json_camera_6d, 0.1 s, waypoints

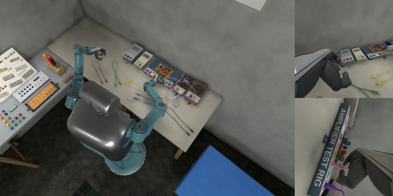R 156 -171 1698, 88 8 46, -9 -94 33, 7, tips 17 31 107, 18 62 108, 6 43 70. L -367 -340 1585, 47 58 66, -47 80 -37, 9, tips 17 -30 106, 18 -64 108, 6 -43 74. Base. Camera 1527, -3 -44 -90
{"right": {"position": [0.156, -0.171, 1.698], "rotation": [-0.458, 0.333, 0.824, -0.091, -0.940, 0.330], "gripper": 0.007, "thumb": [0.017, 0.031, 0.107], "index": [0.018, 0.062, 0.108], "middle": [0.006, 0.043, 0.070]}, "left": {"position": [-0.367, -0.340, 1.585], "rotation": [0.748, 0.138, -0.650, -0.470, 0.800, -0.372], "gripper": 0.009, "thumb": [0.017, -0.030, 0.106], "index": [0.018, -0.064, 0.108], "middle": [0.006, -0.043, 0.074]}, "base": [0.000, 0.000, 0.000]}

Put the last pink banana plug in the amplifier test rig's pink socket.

{"right": {"position": [0.156, -0.172, 1.697], "rotation": [-0.458, 0.333, 0.824, -0.091, -0.940, 0.329], "gripper": 0.000, "thumb": [0.018, 0.035, 0.106], "index": [0.018, 0.058, 0.108], "middle": [0.006, 0.044, 0.075]}, "left": {"position": [-0.367, -0.340, 1.585], "rotation": [0.750, 0.136, -0.648, -0.468, 0.801, -0.373], "gripper": 0.010, "thumb": [0.017, -0.029, 0.106], "index": [0.018, -0.064, 0.107], "middle": [0.006, -0.043, 0.074]}, "base": [0.000, 0.000, 0.000]}
